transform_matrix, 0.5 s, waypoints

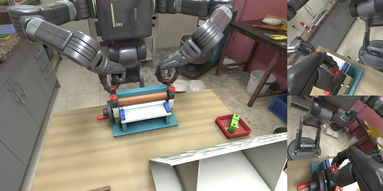R 461 -124 1060, 0 0 -100, -76 65 -1, 18, tips 15 31 124, 23 63 125, 6 65 125, -10 40 62, -21 40 56. L 466 101 1058, 0 0 -100, 52 85 0, 18, tips 17 -33 123, 23 -66 125, 6 -65 124, -10 -40 60, -21 -40 54. Base. Camera 966 -112 1429, -75 17 -64, 23 97 -1
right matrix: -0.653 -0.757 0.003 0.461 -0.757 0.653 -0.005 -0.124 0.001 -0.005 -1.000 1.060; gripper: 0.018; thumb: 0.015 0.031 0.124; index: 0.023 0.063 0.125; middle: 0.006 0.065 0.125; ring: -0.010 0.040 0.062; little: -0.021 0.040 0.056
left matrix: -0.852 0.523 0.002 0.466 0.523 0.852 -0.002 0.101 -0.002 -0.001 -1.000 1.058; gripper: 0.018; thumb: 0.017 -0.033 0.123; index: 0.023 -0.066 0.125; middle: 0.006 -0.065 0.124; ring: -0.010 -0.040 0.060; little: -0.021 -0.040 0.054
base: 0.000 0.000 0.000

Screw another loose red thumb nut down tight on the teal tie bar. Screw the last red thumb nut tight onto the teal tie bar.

right matrix: -0.999 0.048 0.000 0.459 0.048 0.999 0.005 -0.126 0.001 0.005 -1.000 1.060; gripper: 0.003; thumb: 0.017 0.046 0.119; index: 0.022 0.056 0.122; middle: 0.006 0.057 0.122; ring: -0.010 0.041 0.057; little: -0.021 0.041 0.052
left matrix: -0.112 0.994 0.001 0.465 0.994 0.112 -0.001 0.098 -0.001 0.001 -1.000 1.058; gripper: 0.003; thumb: 0.016 -0.049 0.118; index: 0.022 -0.058 0.123; middle: 0.005 -0.057 0.122; ring: -0.010 -0.041 0.057; little: -0.021 -0.041 0.051
